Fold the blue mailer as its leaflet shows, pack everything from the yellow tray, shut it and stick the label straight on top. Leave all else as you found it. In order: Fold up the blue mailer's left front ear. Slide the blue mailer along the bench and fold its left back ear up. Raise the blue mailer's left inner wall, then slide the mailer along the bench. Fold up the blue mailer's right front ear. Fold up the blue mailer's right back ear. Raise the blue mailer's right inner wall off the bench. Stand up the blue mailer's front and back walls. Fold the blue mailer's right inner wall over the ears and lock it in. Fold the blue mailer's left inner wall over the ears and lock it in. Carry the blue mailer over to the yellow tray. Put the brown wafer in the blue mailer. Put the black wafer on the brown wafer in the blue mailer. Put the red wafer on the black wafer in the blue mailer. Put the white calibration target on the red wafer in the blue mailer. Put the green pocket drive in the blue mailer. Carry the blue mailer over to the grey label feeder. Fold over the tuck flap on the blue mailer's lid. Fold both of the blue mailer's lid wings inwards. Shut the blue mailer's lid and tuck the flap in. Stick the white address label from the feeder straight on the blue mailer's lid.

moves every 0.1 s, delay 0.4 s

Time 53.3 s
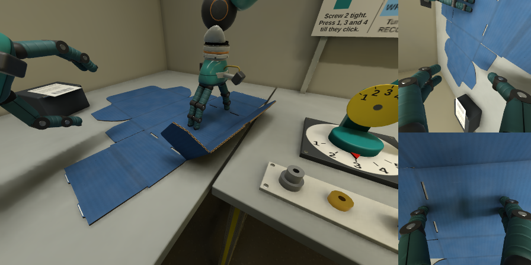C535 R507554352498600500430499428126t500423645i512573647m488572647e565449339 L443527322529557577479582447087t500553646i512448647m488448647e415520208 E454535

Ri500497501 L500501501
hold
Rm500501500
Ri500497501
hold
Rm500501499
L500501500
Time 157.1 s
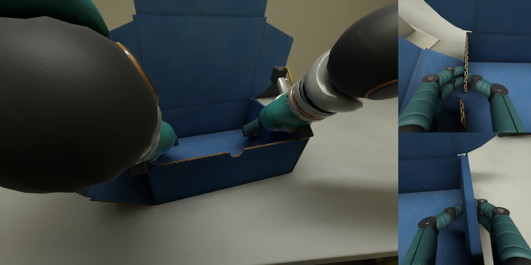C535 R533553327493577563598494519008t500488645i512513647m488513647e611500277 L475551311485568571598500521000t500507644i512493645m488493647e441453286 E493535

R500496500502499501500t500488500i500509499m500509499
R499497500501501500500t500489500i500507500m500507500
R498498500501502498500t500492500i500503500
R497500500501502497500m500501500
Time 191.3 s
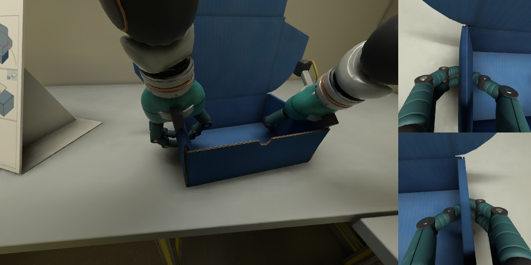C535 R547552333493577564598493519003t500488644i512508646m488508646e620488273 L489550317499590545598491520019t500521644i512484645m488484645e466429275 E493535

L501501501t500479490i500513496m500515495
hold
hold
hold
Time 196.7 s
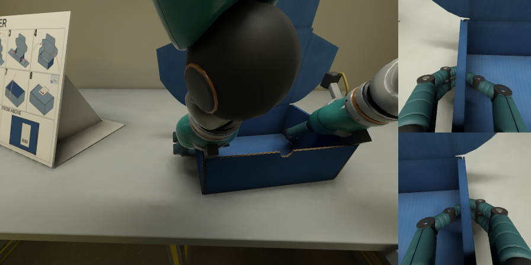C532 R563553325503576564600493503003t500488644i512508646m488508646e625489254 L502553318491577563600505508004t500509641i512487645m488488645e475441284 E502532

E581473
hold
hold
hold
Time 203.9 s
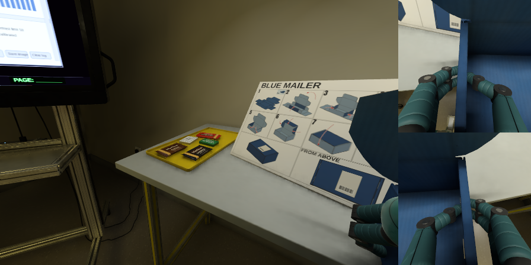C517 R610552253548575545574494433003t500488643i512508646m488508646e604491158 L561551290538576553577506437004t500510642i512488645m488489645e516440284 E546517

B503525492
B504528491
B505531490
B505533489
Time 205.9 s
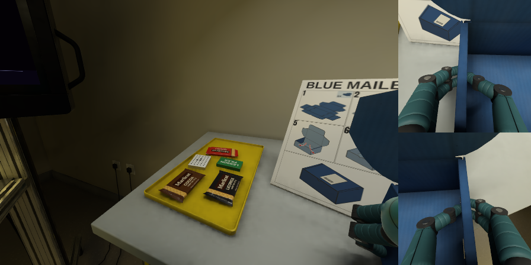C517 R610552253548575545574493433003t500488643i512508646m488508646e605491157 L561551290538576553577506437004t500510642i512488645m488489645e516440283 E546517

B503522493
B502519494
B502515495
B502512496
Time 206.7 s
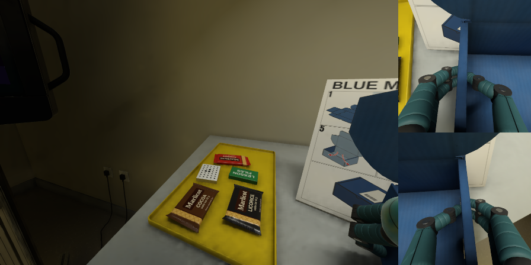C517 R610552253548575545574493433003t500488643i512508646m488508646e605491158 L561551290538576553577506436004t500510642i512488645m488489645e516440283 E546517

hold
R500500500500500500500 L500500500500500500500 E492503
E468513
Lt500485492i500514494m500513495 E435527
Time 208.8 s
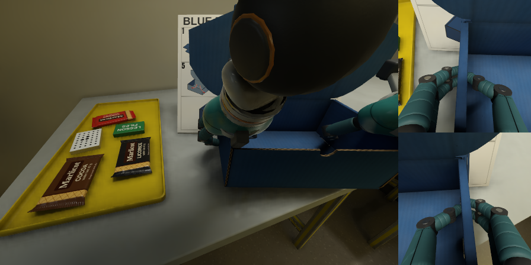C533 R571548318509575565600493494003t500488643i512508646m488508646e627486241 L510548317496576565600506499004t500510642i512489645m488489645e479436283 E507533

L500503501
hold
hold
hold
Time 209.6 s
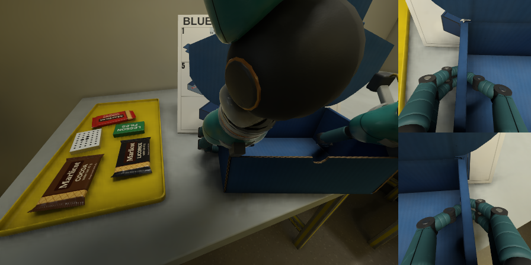C533 R571552319509576564600493494003t500488643i512508646m488508646e626489241 L510552318496576564600506499004t500510642i512489645m488489645e480440285 E507533

L501481497t500503500i500497500m500498500
R499501499 L501469493500500500500t500504500i500496499m500497499
L501459488499500500500t500514502i500486500m500486500
L500456484498499499500t500523503i500479501m500475500
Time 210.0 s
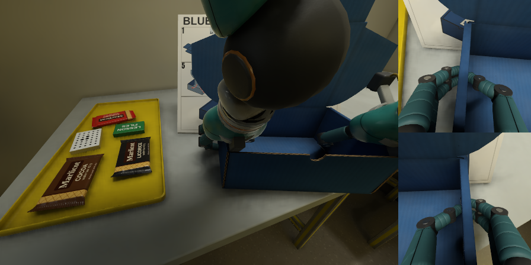C533 R571552319510576564599493493003t500488643i512509646m488508646e626489241 L510551320498577564600502501007t500511642i512487646m488487646e478440286 E507533

L493470487497489494500t500529502i500474501m500472500
L486485491495479488500t500522501i500479500m500480500
L482492493495474486500t500513500
L482492493495473486500
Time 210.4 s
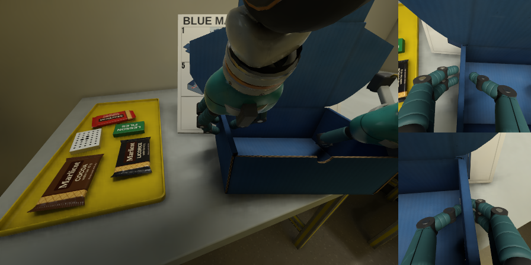C533 R571552319509576565600493494003t500488643i512508646m488508646e626489241 L511537316498577563600502501026t500521644i512478646m488477646e476429282 E507533

L482492492496473486500i500498500m500499500
L483492493496473486500t500501500e479492502
L482493493496472486500
L482493493496472487500
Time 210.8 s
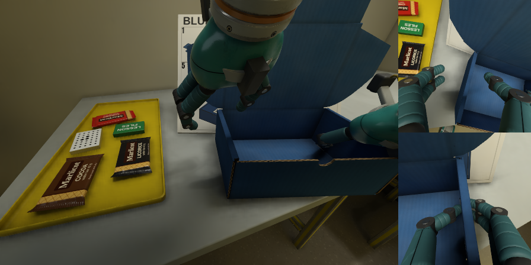C533 R571552319509576565600493494003t500488643i512508646m488508646e626489241 L505530311494582557594485531075t500546645i512454646m488454647e467421282 E507533

L482494493496473488500
L482493494497472488500
L482494494497472488500
L481496494497472489500e477494499
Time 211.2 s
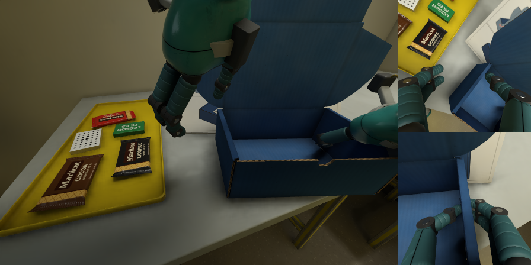C533 R571552319509576565600493494003t500488643i512508646m488508646e626489241 L497526308490587549568470567077t500547645i512453646m488453647e457418283 E507533

L480498494497472489500
L480498495497472490500
L480500495497472490500
L480501496497471490500e477501499
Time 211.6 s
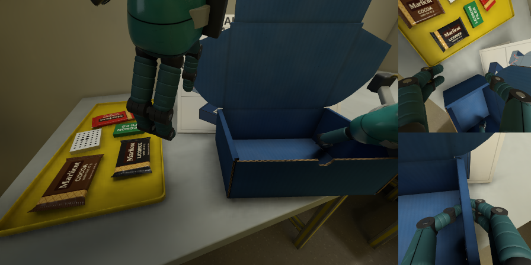C533 R571552319509576565600493494003t500488643i512508646m488508646e626489241 L489524304488591540528465589077t500547645i512453646m488453647e446416284 E507533

L480502496497471491500e478500498
L480502496497471492500e477501498
L479502496497470492500e477502497
L479503497497471492500
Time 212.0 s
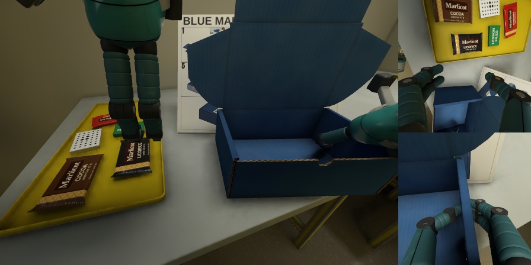C533 R571552319509576565600493494003t500488643i512508646m488508646e626489241 L480524302488594531482467593077t500547645i512453646m488453647e435415284 E507533

L480502497497471493500
L479503496497470493500e467514499
L479502496497471494500
L479503497497471494500
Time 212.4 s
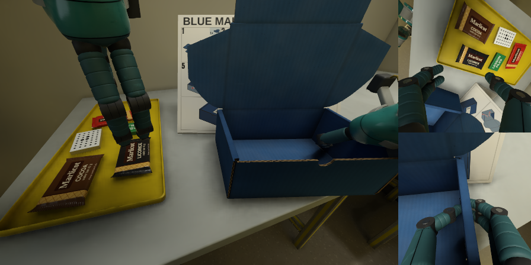C533 R571552319509576565600493494003t500488643i512508646m488508646e626489241 L471525300489597522439476576077t500547645i512453646m488453647e425416283 E507533

L480502497497470494500e466515493
L480502496496470494500
L479503496496470495500
L479502496497470496500e472514488
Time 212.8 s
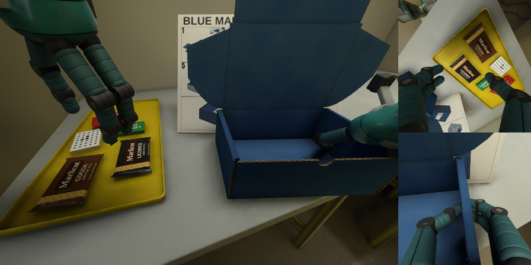C533 R571552319509576565600493494003t500488643i512508646m488508646e626489241 L462526298491599513410487542077t500547645i512453646m488453647e411420281 E507533

L479502496496471497500e471515487
L480503497496473496500e477511486
L488502498498483498500e487505491
Le496500497
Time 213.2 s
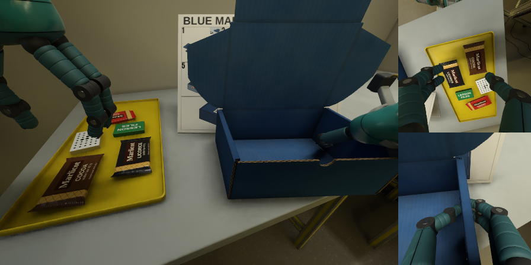C533 R571552319509576565600493494003t500488643i512508646m488508646e626489241 L453527296496600505400496498077t500547645i512453646m488453647e398425277 E507533

hold
hold
L500500500500500500500
hold
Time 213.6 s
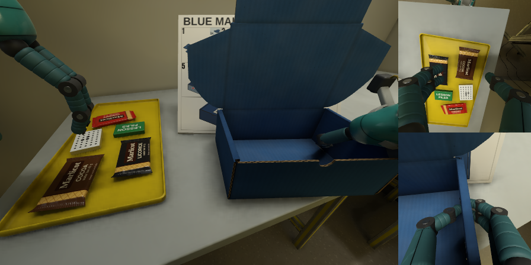C533 R571552319509576565600493494003t500488643i512508646m488508646e626489241 L446528294499600500406499466077t500547645i512453646m488453647e387430272 E507533

L498510502500502500500t500498500i500502500m500502500
R500500500501500501500 L494528504500505500500t500493500i500506500m500505500e497521510
L491541506500507500500t500497500i500503500m500502500
L491544507500508500500t500501500i500500501
L493541505500506500500i500498500m500499500
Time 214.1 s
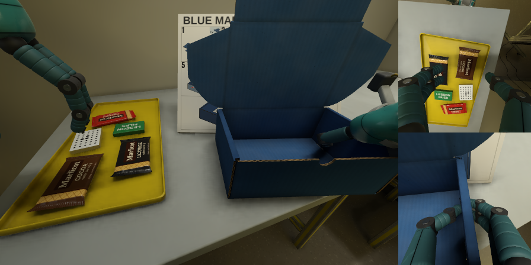C533 R571552319509576565600493494003t500488643i512508646m488508646e626489241 L446527294499600500406499466077t500547645i512453646m488453647e388429272 E507533

L497533502500503500500i500499500
L499524500e501517508
L499516500e497515503
L499509500e497510501
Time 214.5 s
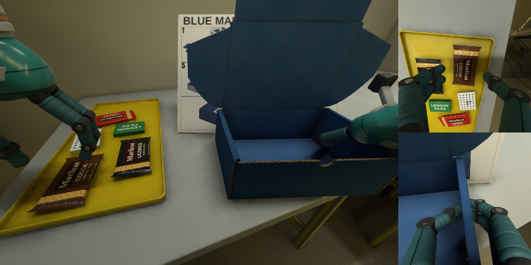C533 R571552319509575565600493494003t500488643i512508646m488508646e626489241 L443543297499600499403499475070t500544645i512456647m488456647e388439278 E507533

L500504500
L500504500500500500500
Lm500498501
hold
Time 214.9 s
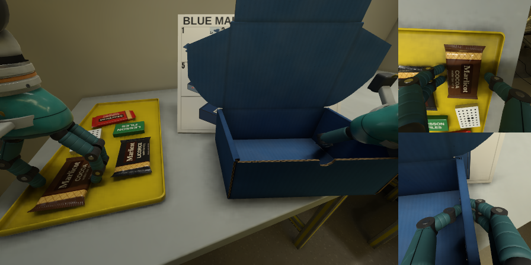C533 R571552319509575565600494494003t500488643i512508646m488508646e626489241 L442554297499600499403499478073t500546645i512455647m488456646e389447281 E507533

Li500498501
Lm500497501
L499503500t500495500i500505500m500505500
L499502500
Lt500495500
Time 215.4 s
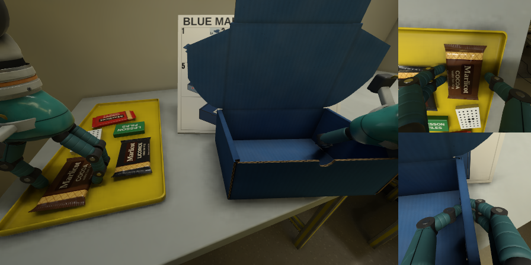C533 R571552319509575565600494494003t500488643i512508646m488508646e626489241 L442555298500600500402500478072t500546645i512456646m488457646e388448281 E507533

Lt500495500i500505500m500505500
Lt500495500i500505500m500505500
Lt500495500m500505500
Lt500495500i500505500m500505500
Lt500500501m500500501
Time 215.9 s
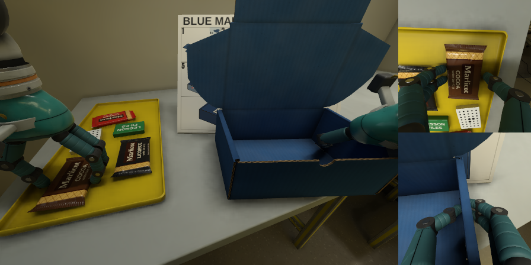C533 R571552319509576565600494494003t500488643i512508646m488508646e626489241 L442555298500600500402500478066t500543645i512459646m488459646e388448281 E507533

Lt500496500i500503500m500503500
Lt500490499i500507500m500507500
Lt500484497i500511499m500512499
Lt500484497i500512498m500513498
Lt500484497i500514498m500514498
Lt500484497
hold
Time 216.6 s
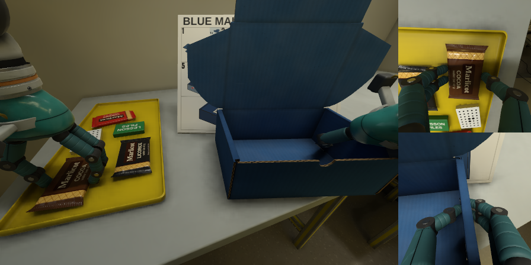C533 R571552319509575565600494494003t500488643i512508646m488508646e626489241 L442554298500600500402500478060t500539646i512462646m488462646e388448281 E507533

L499500499
L499497499
L499491500
L500483500
L501470497
L503454492500502500500
L509447490500503500500e496473482
L520450491500503500500
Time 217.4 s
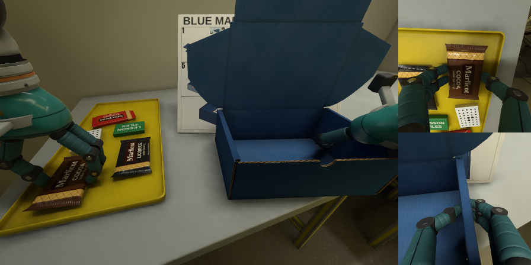C533 R571552319509575565600494494003t500488643i512508645m488508646e626489241 L442553297499600500402499478058t500538645i512462646m488463646e387447280 E507533

L534464498499503501500
L548483505499503501500
L557496510499502500500e552493535
L559500512500502499500e555496532
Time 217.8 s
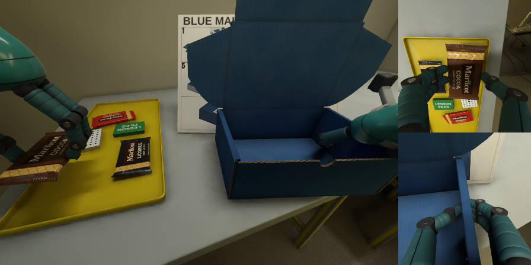C533 R571552319509575565600494494003t500488643i512508645m488508646e626489241 L444535295500600500402500480058t500538645i512462646m488463646e384438273 E507533

L559500512500503499500e555499527
L558501511500503500500e554504523
L558500511500502499500e553507518
L559501511500503499500e553508514
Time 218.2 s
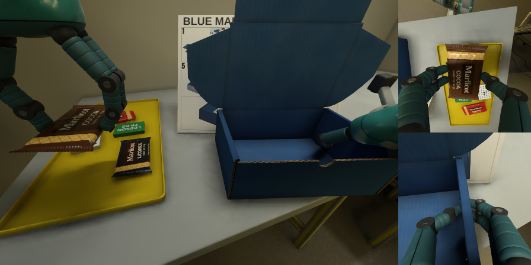C533 R571552319509575565600494494003t500488643i512508646m488508646e626489241 L463525296498600499401498484058t500538645i512462646m488463646e399432282 E507533

R500501500 L558501511e552510510
L558500511501503499500e552512506
L558501511500503499500e552514503
L557501512500503500500e552517500
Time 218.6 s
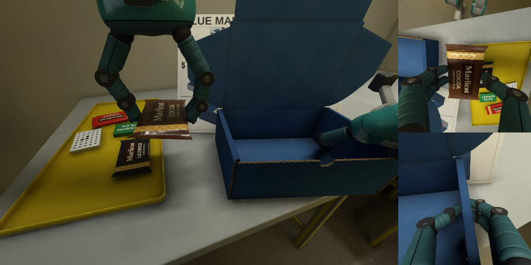C533 R571552319509575565600493494003t500488643i512508645m488508646e626489241 L489525301499600499401499488058t500538645i512462646m488463646e424433293 E507533

L558501512e553519496
L558500512501502499500e553520491
L544510509501502499500e542522491
L520527504e522523496
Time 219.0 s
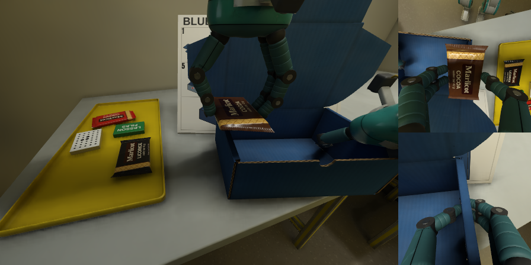C533 R571552319509575565600494494003t500488643i512508646m488508646e626489241 L515526306499600499400499492058t500538645i512462646m488463646e447438296 E507533

L503541502e508524502
L498543501e504524503
L499543501e504525502
L500539500e505524500
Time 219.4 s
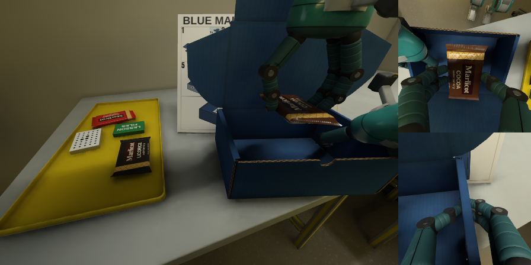C533 R571552319509575565600494494003t500488643i512508646m488508646e626489241 L538527310499600499400499496058t500538645i512462646m488463646e469447293 E507533

L499535500e504522500
L499523500e503514499
L499512500
L499506500
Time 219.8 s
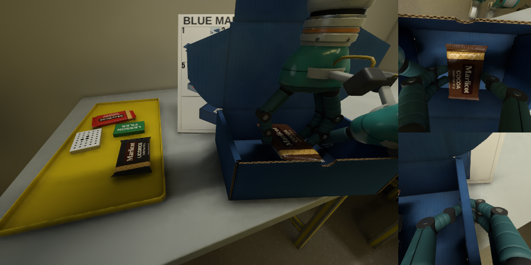C533 R571552319509575565600494494003t500488643i512508645m488509646e626489241 L539545311499600500400499496058t500538645i512462646m488463646e473458293 E507533

hold
hold
L500500501
hold
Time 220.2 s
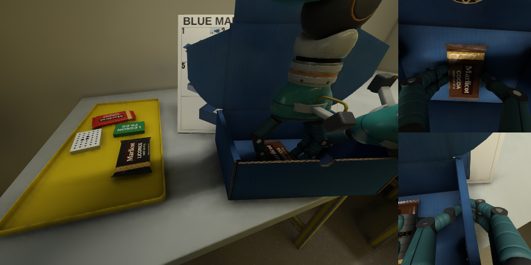C533 R571552319509575565600493494003t500488643i512508646m488509646e626489241 L539555311500600500400500496058t500539645i512463646m488463646e474465293 E507533

hold
hold
L500500500
hold
hold
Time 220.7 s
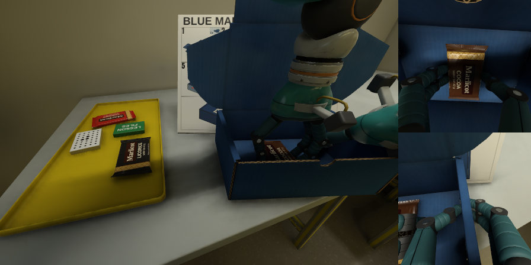C533 R571552319509576565600494494003t500488643i512508646m488509646e626489241 L539555311499600500400499496058t500539645i512463646m488463646e474465293 E507533

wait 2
Lt500491499i500506499m500506499
Lt500501500i500501500m500501500
Lt500501500i500499500m500499500
Lt500502500i500497500m500497500
Lt500503500i500496500m500496500
Lt500505500i500494500m500493500
Lm500493500
Lm500494500
Li500497500m500496500
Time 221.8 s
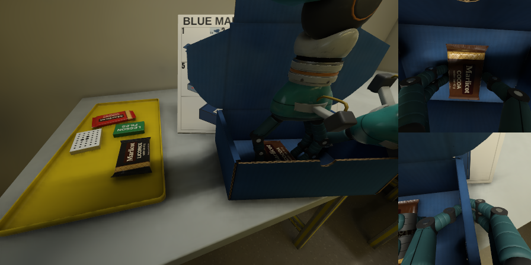C533 R571552319509575565600494494003t500488643i512508646m488509646e626489241 L539555311499600500400499496063t500542645i512461646m488461646e474465293 E507533

Lm500498501
L500501500i500498501m500499501
L499503500i500498501m500500501
L499497499
L499484499
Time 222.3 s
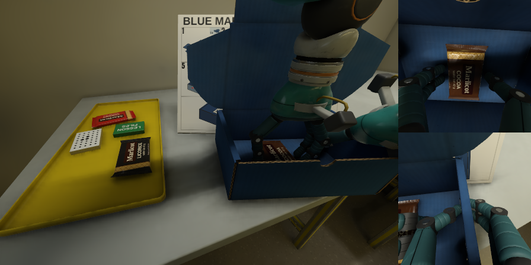C533 R571552319509575565600494494003t500488643i512508646m488509646e626489241 L539555311499600500400499496074t500546645i512456646m488454646e474465293 E507533

L500465500500499501500i500501500m500501500
L500448501500497500500e494466499
L495442500500495500500m500502499e488461499
L486443499500494500500e480461500
L470458498499494500500e467466504
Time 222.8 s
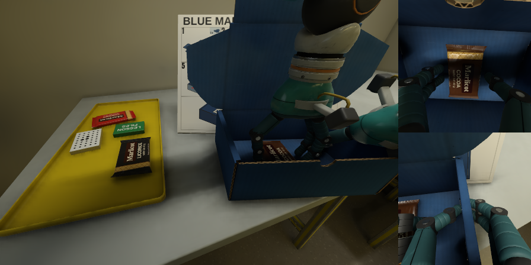C533 R571552319509575565600494494003t500488643i512508645m488509646e626489241 L539552311499600500400499496075t500546645i512454647m488454647e473463293 E507533

L452478498499494500500e453473507
L440496497499494501500e445481507
L437500497500495501500e444484503
L437502497500495501500e444487499
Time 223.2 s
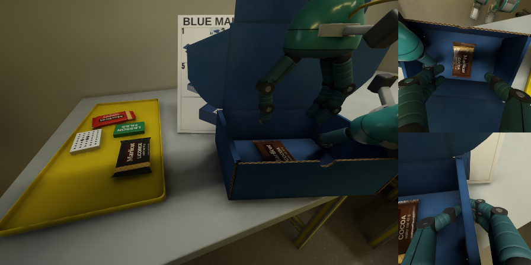C533 R571552319509575565600494494003t500488643i512508645m488509646e626489241 L536529311500600500401500489074t500546645i512455647m488456646e467447293 E507533

L437502497499494500500e443490495
L437503497499494500500e443492491
L437502497500494501500e445494487
L438505502500494501500e448501486
